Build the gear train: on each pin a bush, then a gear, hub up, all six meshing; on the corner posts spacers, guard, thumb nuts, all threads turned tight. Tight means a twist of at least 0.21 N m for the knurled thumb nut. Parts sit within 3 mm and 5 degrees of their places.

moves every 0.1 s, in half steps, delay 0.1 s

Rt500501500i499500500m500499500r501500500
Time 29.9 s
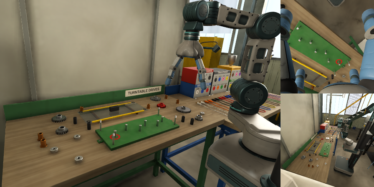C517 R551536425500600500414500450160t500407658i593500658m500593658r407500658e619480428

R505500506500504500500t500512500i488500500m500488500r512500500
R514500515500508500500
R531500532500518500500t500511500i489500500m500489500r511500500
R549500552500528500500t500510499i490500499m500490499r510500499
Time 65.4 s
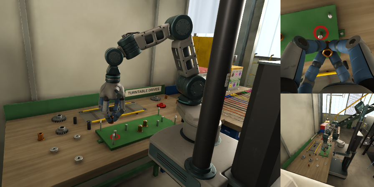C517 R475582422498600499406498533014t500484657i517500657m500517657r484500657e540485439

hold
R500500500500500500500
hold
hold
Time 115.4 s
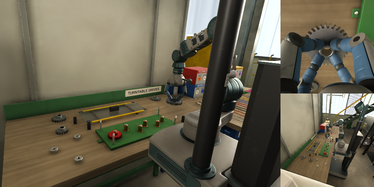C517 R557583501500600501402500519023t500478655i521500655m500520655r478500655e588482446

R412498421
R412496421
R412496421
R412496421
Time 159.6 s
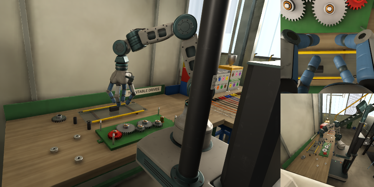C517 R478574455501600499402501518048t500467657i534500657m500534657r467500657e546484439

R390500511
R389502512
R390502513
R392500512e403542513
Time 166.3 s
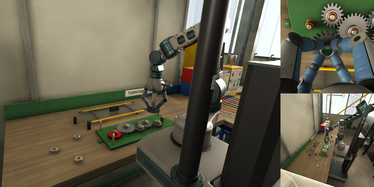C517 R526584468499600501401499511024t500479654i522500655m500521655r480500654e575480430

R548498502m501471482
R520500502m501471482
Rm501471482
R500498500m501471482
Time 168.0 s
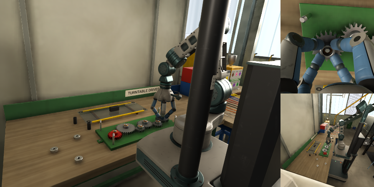C517 R537598468500600499401500510024t500478654i522500655m500521655r480500654e574481433

Rm502471482e499502502
Rm502471482
Rm502471482r527501483
Ri470501481m502471482r527501483
Ri470501481m502471482r527501483
R500502500t500512494i477500486m502477487r521500488
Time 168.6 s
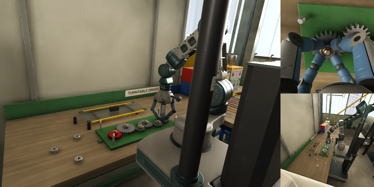C517 R537599468500600500401500510024t500478654i522500655m500521655r480500654e573482434

R500502500500498500500t500504498i492500496m501492496r507500496
R500500500t500499500i501500500m500501500r499500500
Rt500497500i503500500m500503500r497500500
R500498500i503500500m500503500r497500500
R500486500
R500468500t500499500
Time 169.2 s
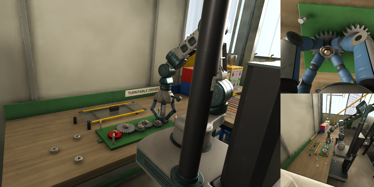C517 R537599468500600500400500509030t500475655i525500655m500524655r477500655e573482434

R509442501t500497501i503500501m500503501r496500501
R520426507t500498503i502500503m500502503r496500503
R552436517t500500501i496500499m500496499r503500499
R584460527t500500502i500500502m500501502r498500502
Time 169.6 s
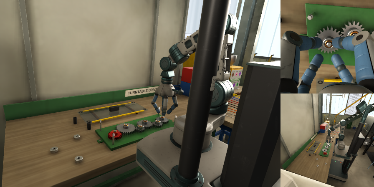C517 R539589469500600500400500509035t500473656i527500656m500527656r474500655e580481427

R603484534t500506498i490500496m500490496r510500497
R605502535t500499501i503500501m500502501r497500502
R596522531501498498500i503500501m500503501
R581534528501498498500
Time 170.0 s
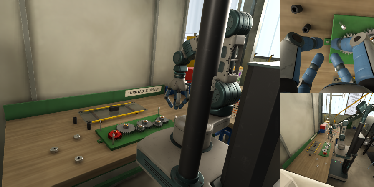C517 R558584475500600499400500509027t500476656i522500655m500522655r478500655e586481421

R552538517
R523532509
R506520502
hold
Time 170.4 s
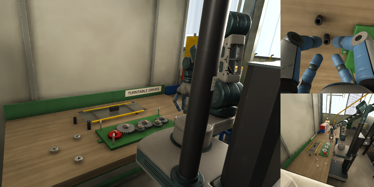C517 R570591479500600499400500508035t500473657i527500657m500527657r473500657e587481425

hold
hold
R500510500t500505500i496500500m500496500r505500500
R500522500
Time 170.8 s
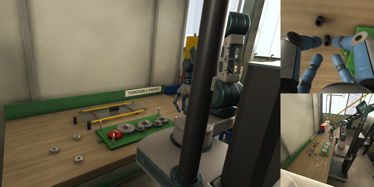C517 R570592479500600500400500508035t500473657i527500657m500527657r473500657e586481426

R500534500t500505500i496500500m500495500
R497540500t500501499m500498499r502500499
R498536499t500505498i493500497m500493497r507500497
R500526500t500502499i498500499m500497499r503500499
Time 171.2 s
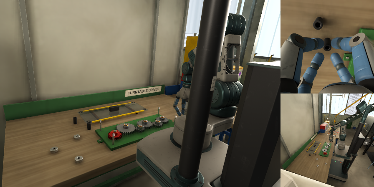C517 R570598479500600500400500508026t500478657i523500657m500523657r477500657e585482431

R500514500t500506498i492500497m500492497r509500497
Rt500508496i488500494m500488494r513500494
R500500500t500509496i486500493m500486493r514500493
hold
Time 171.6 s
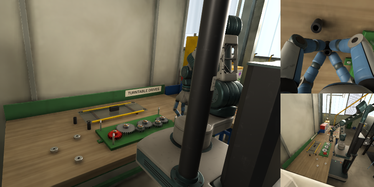C517 R570602479500600500400500508014t500483655i518500655m500516654r484500655e584483434

Rm500490495
hold
hold
R500484500
R500466500
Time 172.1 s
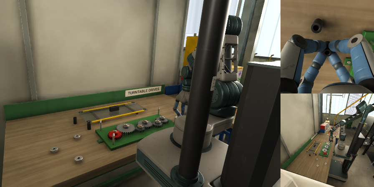C517 R570602479500600500400500508012t500484655i517500654m500515654r485500654e584483433

R497436500500502500500
R488414504501504498500
R458414512500506497500
R426428521498506499500
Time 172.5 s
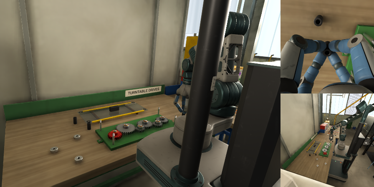C517 R569590479501600501400500510012t500484655i517500654m500515654r485500654e586481424

R402454529497506498500
R392474532498506496500
R390488531500506497500e453508560
R399492529
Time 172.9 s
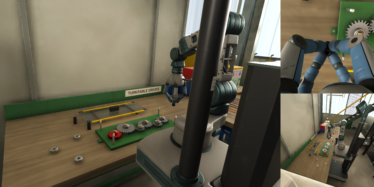C517 R551579484503600500401503514012t500484655i517500654m500515654r485500654e581481429

R429494518500504500500
R451496514
R475500507
hold
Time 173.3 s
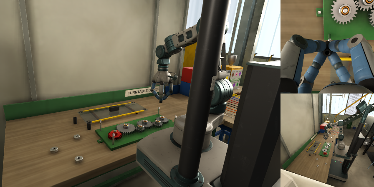C517 R535578489504600499402504517012t500484655i517500654m500515654r485500654e573482437

hold
Rm500491496
hold
hold
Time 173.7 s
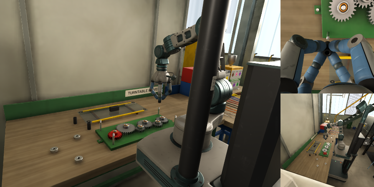C517 R534578489503600500402503517012t500484655i517500654m500515654r485500654e572482438

R503500500
hold
hold
hold
